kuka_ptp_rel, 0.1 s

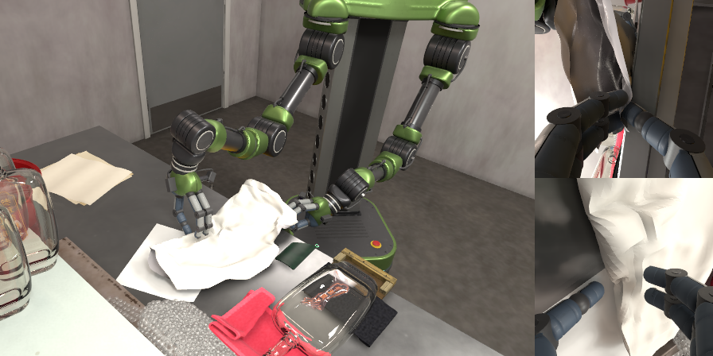R joints 38 53 68 -14 -112 -83, 644 -619 790, 47 19 -86, 62 62 48, 37, tips 0 -27 145, 12 27 146, -12 27 147. L joints -46 29 72 21 -45 -24, 574 -388 759, 45 -88 15, 7 -14 -99, 0, tips 0 6 147, 12 -5 148, -12 -4 148. Torso joints 335. Camera 1350 -570 1403, -83 13 -55, 11 99 7

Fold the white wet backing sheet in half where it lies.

R: PTP_REL {A1 -1.30, A2 1.52, A3 -2.05, A4 -3.84, A5 -0.53, A6 -1.35}
R: GRIP(45.8)
R: SET_thumb({thumb_x 0.0, thumb_y -2.0, thumb_z -0.2})
